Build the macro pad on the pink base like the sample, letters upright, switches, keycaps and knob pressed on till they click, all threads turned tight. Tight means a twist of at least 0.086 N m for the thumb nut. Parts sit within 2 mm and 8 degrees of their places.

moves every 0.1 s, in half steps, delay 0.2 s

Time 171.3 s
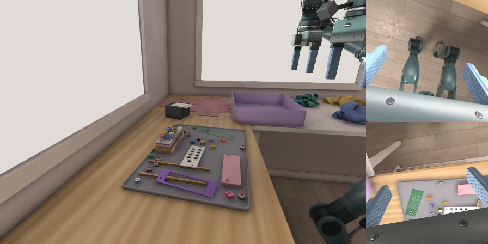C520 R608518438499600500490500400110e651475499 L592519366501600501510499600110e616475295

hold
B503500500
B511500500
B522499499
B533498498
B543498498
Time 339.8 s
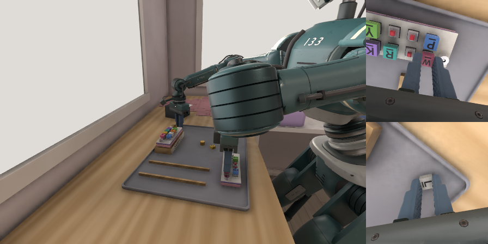C520 R495594495499600499443500582017e565519517 L535588387501600500476501403017e520516314

hold
hold
L500518500500498500500
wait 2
L500508500
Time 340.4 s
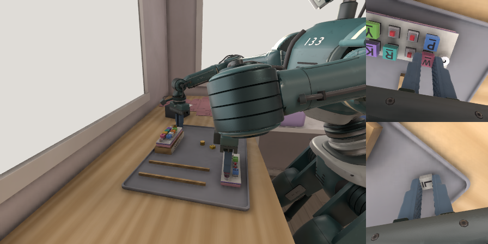C520 R495594495499600499443500582017e565519517 L535588387501600500476501403017e520516315

L500502500499500498510
L500500500500500500503
R500498500 L500496500
R500490500 L500490500
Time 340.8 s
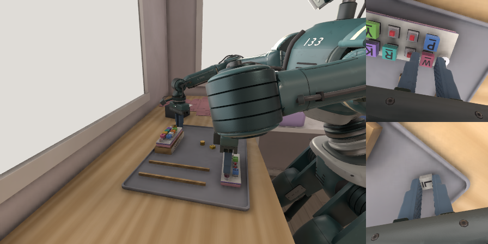C520 R495594495500600499443500582017e565519517 L535589387501600500477500403026e520516315

R500480496 L496482500
R510468475500494500500 L477476489
R522458449500490500500 L453472477499500498508
R534454424500484500500 L427472463
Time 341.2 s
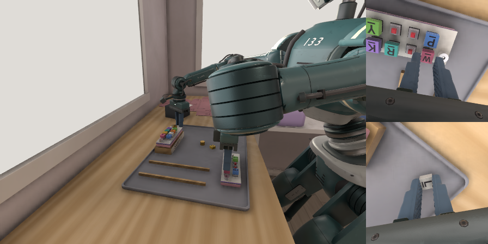C520 R496590494499600499442500582017e565518518 L534586386501600500476501403020e520515314

R542456406500480500500e496480500 L409472455500500500500
R546474400499480498500e484486491 L403472453
R547492397499480498500 L402470453
R546502395499480498500 L401470451
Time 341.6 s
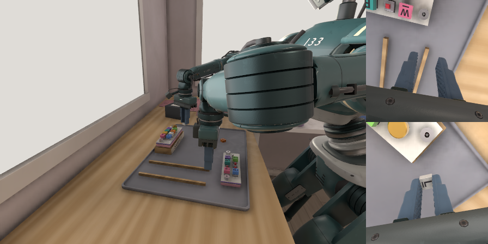C520 R504581476499600500432499574017e566514519 L517580378501600500477500403028e523510305

R545504396500480500500 L405472452
R545502396500480500500 L420478462e504484494
R547502397499480498500e453506460 L441482473
R547502397499480498500e447502449 L469490486
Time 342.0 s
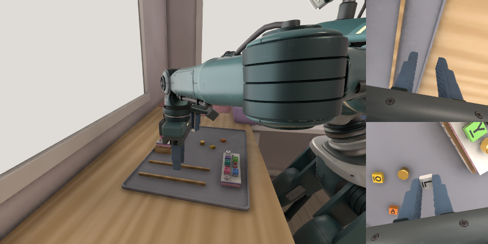C520 R514581453499600500422499562017e560515514 L496573367501600500477500403028e526507300

R545502396498478501500
R545504398498478501500 L500502500
R545502398500480500500
R546502395499480498500
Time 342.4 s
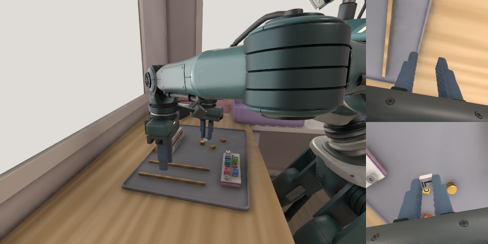C520 R524582430499600500413499549017e548516503 L490572365501600500477500403028e526505300

R545502398499480498500
R545502398500480500500
R542504401498480501500
R536504418498482501500
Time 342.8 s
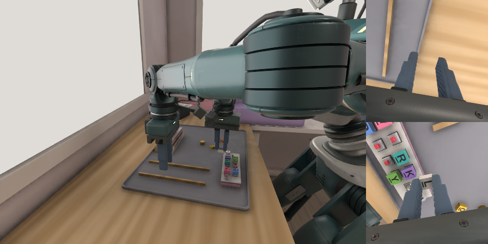C520 R535582407500600501406500534017e537520485 L490572365501600500477500403028e526505300

R527504441498488501500
R515508467
R503514490500498500500
hold
